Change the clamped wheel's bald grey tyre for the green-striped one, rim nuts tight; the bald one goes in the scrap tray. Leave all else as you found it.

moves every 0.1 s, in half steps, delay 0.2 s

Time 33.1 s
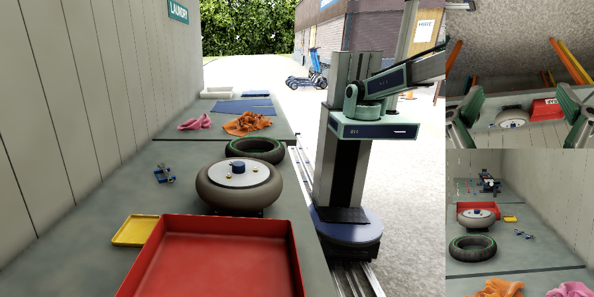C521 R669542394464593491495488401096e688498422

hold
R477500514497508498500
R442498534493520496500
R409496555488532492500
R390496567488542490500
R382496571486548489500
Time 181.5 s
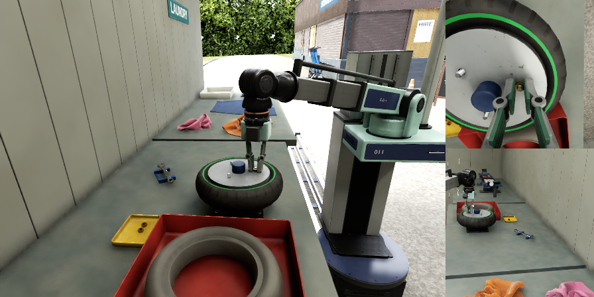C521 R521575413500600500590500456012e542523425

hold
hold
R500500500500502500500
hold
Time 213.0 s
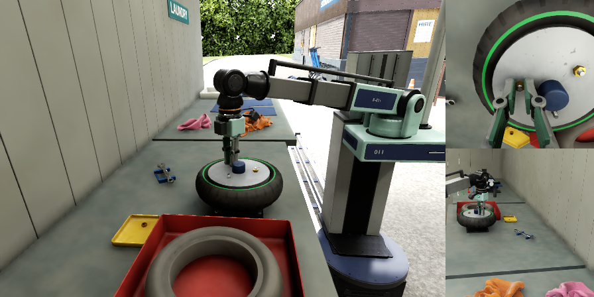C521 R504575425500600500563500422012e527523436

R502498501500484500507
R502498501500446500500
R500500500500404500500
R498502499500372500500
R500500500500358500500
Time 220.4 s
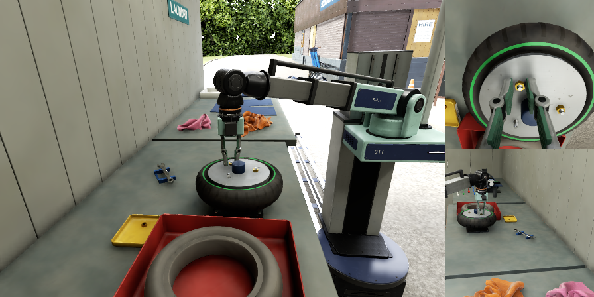C521 R504575425500600500599500510019e527523436

R500500500500360500500
R500500500500360500500
R500500500500360500500
R500500500502360501500
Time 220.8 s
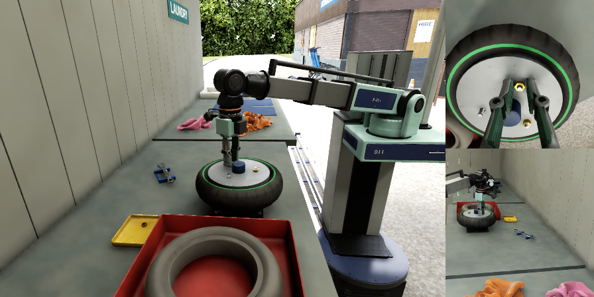C521 R504575426500600500562500579019e527523436

R500500500502360501500
R500500500500358500500
R500500500500358500500
R500500500500358500500
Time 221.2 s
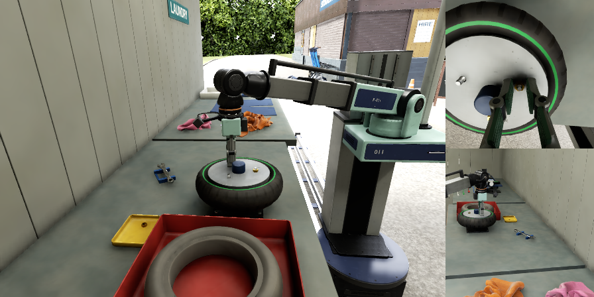C521 R504575426500600500488500599019e527523436

R500500500500360500500
R500500500500360500500
R500500500500364500500
R500500500500384500500
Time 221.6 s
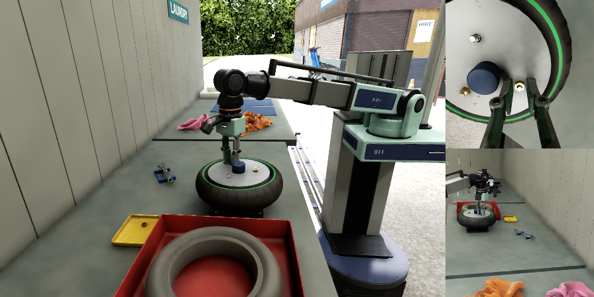C521 R504575426500600500420500560019e527523436

R500500500500410500481
hold
hold
R500500500502496501500
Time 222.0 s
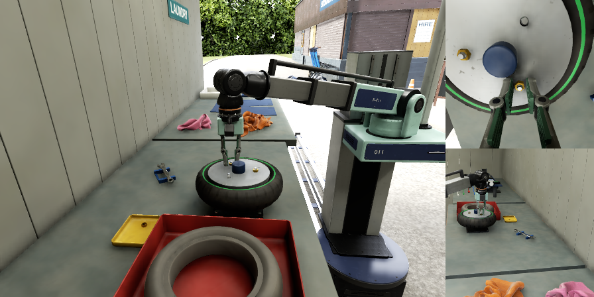C521 R504575426500600500400500497019e527523436

R500500500502510501500
R500500500500546500500
R500500500500584500500
R500500500500614500500
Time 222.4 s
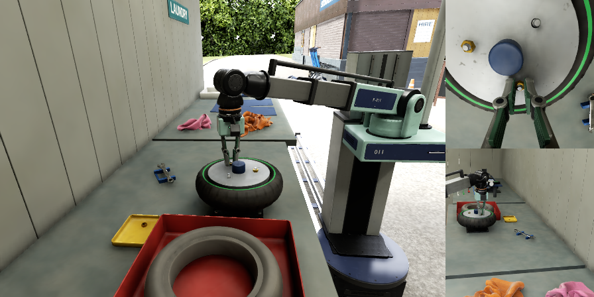C521 R504575426500600500401500488012e527523436

R500500500500626500500
R500500500500632500500
R500500500500634500500
R500500500500634500500
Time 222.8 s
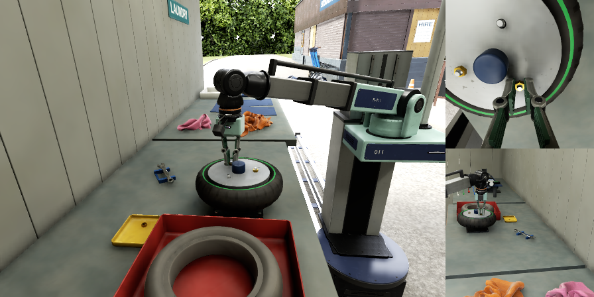C521 R504575426500600500409500541012e527523436

R500500500500634500500
R500500500500632500500
R500500500500632500500
R500500500500634500500
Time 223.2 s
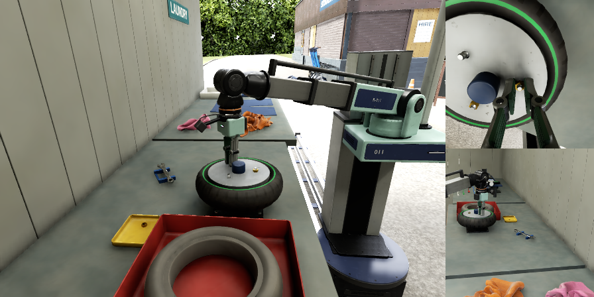C521 R504575425500600500461500592012e527523436

R500500500500634500500
R499500502500634500500
R499500502500634500500
R499500502500634500500
